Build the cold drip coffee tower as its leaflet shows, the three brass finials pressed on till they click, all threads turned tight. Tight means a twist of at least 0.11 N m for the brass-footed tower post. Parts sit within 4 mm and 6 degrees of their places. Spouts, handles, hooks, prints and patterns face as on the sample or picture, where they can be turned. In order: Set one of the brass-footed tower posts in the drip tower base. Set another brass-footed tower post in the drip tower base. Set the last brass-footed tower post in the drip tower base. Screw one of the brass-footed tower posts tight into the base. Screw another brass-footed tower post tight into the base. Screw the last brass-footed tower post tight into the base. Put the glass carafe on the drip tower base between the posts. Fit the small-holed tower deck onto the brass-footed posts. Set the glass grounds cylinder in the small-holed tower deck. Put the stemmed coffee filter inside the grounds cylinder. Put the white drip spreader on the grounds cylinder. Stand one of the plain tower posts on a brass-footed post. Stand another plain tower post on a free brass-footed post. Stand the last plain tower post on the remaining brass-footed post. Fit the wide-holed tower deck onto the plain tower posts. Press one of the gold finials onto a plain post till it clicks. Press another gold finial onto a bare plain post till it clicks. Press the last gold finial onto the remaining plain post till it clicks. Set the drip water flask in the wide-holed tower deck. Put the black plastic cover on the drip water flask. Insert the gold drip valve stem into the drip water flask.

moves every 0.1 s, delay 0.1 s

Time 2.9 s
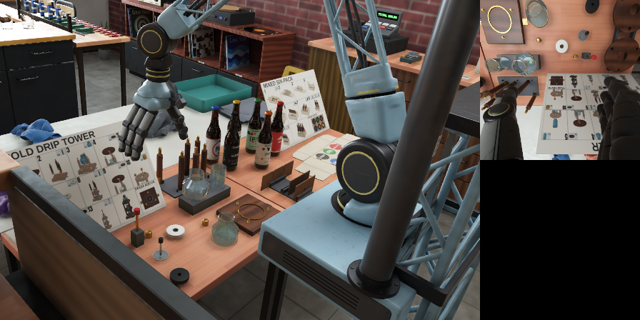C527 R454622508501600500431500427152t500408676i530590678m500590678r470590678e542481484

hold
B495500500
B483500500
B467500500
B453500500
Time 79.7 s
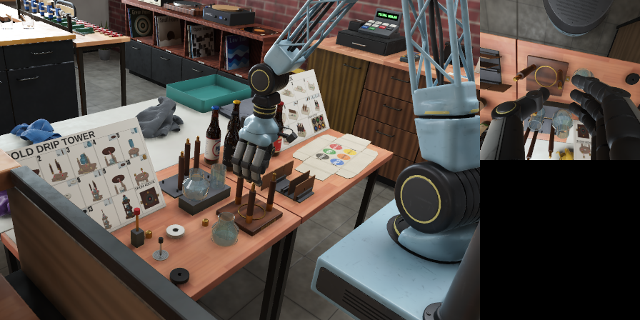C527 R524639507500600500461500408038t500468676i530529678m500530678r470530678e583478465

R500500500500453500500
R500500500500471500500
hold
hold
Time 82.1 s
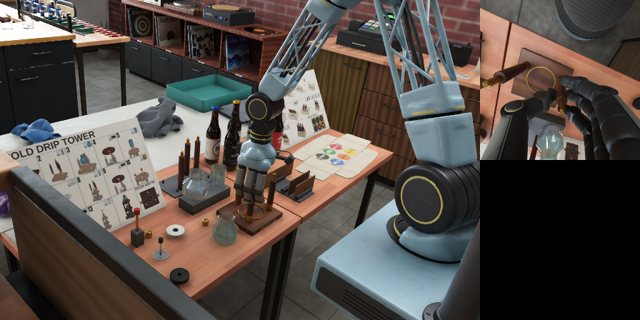C527 R525658507500600499439499421014t500483675i530508674m500520678r470507674e569487475

R499499499500556500500t500514495i500502501m500486496r500502501
R499499499500556500500t500513495i500502501m500487496r500502501
R499499499500556500500t500511496i500503501m500489497r500503501
R499499499500556500500t500509496i500503501m500490497r500503501
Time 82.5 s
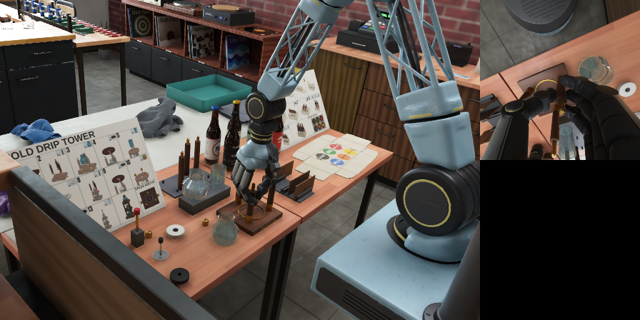C527 R525658507500600499402500478015t500482675i530510675m500520679r470509675e563486468

R498500500500556500500t500507497i500503501m500491497r500503501
R498500500500556500500i500503501m500490497r500503501
R499500500500556499500t500507498e477502480
R499500501500556499500t500509497i500500501r500501500
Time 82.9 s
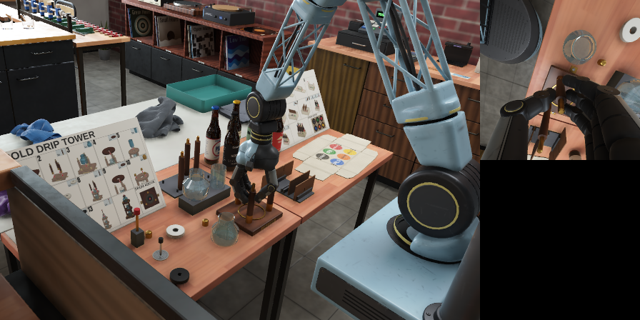C527 R525658507500600499416500554015t500481675i530513676m500520678r470512676e555486462

R499500501500556500500t500510496i500499500m500489497r500499500
R500500501501556500500m500490497
R500500501501556500500
R500500501500556500500t500509497m500491497r500501500
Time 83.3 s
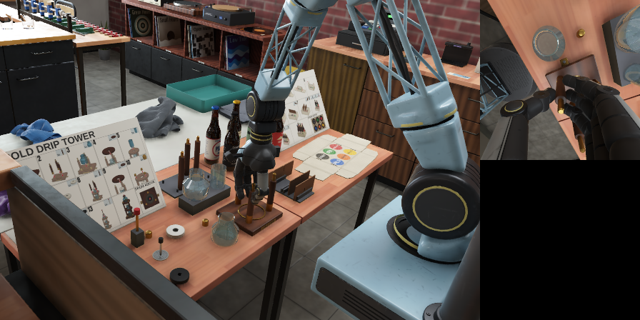C527 R524658506500600500480500598015t500481675i530513676m500519679r470511676e548488454

R500500501500555500500t500508497i500501500
R500500501500555500500e475508480
R500500501500556500500t500508497
R501500501500556500500
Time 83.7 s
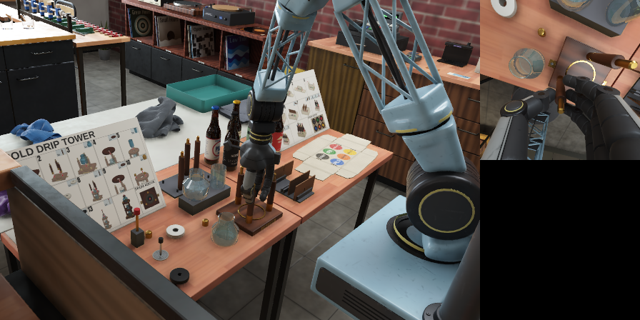C527 R524658507500600500556500583015t500481676i530513676m500519679r470512676e539491447

R501500501500555499500t500509497i500499500m500490497r500499500
R501500500500554499500
R501500500500553500500t500510496
R501500500500552500500
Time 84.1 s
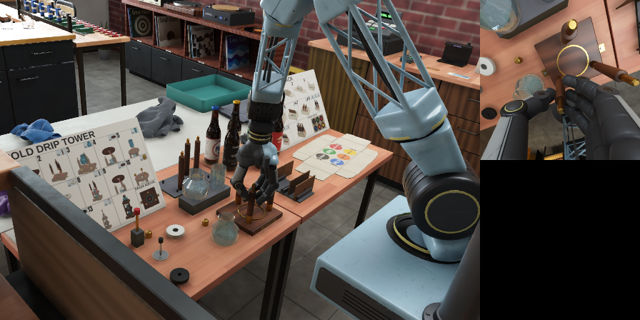C527 R524658507501600500598500520015t500481676i530513676m500519679r470511676e530495439

R501500500500550500500t500508497i500501500m500491497r500501500
R501501500500536500500
R501500500500516500500t500507497
hold
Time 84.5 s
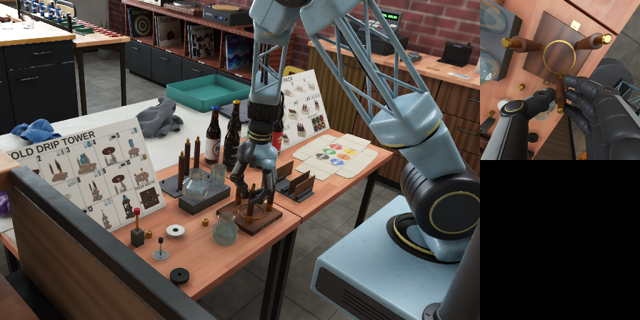C527 R524658507500600499595500469015t500481676i530513676m500519679r470512676e524499434

Rt500508497
Ri500499500m500492497r500499500
R501500500500500500500t500504499i500499500m500496499r500499500
R501499499t500499500i500501500m500501500r500501500
hold
R501500500500499500500t500499500i500502500m500501500r500502500
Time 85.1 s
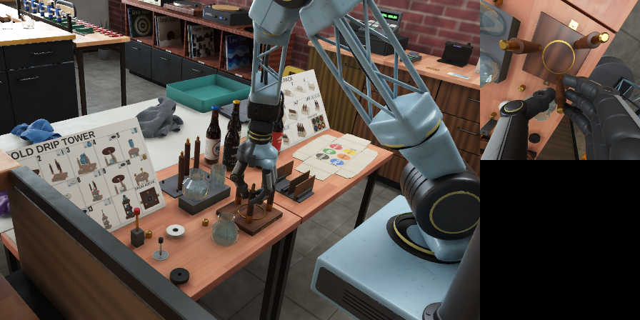C527 R524657507501600500595499469018t500479676i530514676m500520679r470513676e524499434

R500500500500486500500i500502500m500501500r500502500e504498503
R500500500500466500500t500499500i500503500m500502500r500503500
R500500500500453500500t500495500i500505501m500505500r500507501
R501499500500449500500t500494499i500506501m500503499r500507501
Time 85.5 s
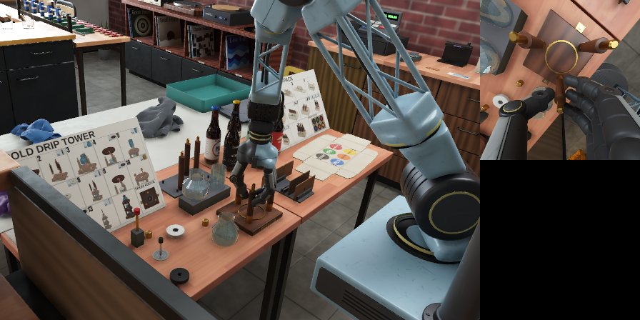C527 R524658507501600500600499500020t500478676i530516676m500521679r470515676e529496437

R500499500500448500500t500496499i500506501r500507501
R500499500500447500500t500499500r500504501
R500500500500447500500i500503501r500503501
R500500500500446500500
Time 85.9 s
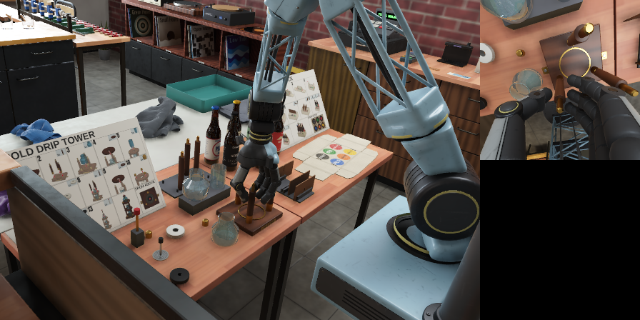C527 R525658507501600500566499575027t500474676i530522677m500524678r470523678e538491445

R500500500500445500500e519492517
R500499500500445500500
R500500500499445500500
R500500500499445500500
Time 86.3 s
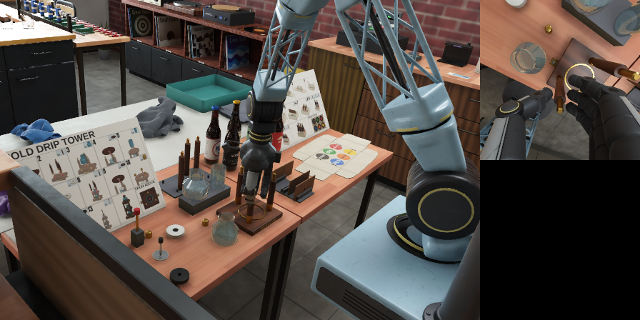C527 R524658507501600500503500600027t500474676i530523678m500524678r470523678e545488452

R501500501500445500500
R500499500500445500500
R500499500500445500500
R500500500500445500500
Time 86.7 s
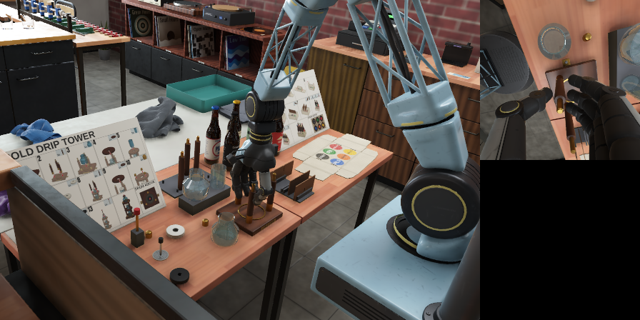C527 R524657507501600500431500572027t500474676i530523678m500524678r470523678e553486460

R501500500499445500500
R501500500499445500500e518499515
R500500500500446500500
R500500499500446500500
